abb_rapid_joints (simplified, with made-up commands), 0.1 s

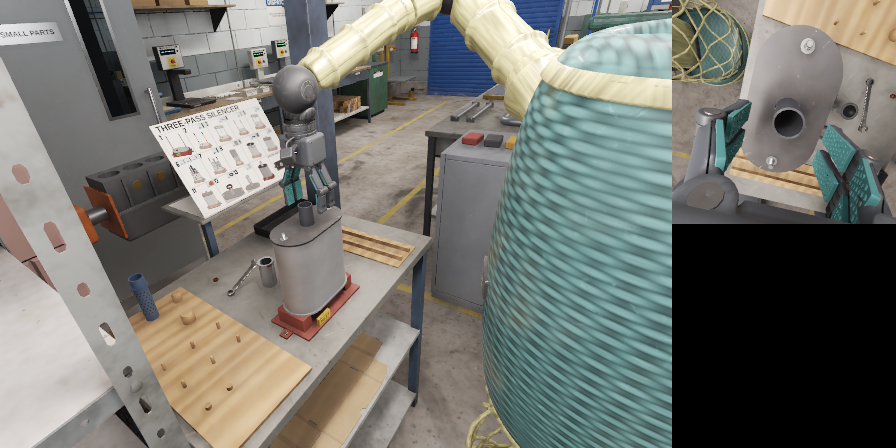R joints 140 51 43 129 -69 -69 -13, 556 -229 290, 0 0 -100, 96 -27 0, 79. Torso joints 748. Base. Camera 240 414 627, 32 -81 -49, -94 -33 -7
MoveAbsJ [139.6,51.4,43.0,129.4,-69.5,-69.2,-12.6], v10, fine, tool0;
g_MoveTo 78.6;
Set_torso [747.8];
Set_base [0.0,0.0,0.0];

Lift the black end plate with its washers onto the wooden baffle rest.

MoveAbsJ [137.4,51.3,42.1,130.0,-72.2,-67.4,-11.4], v200, fine, tool0;
g_MoveTo 111.5;
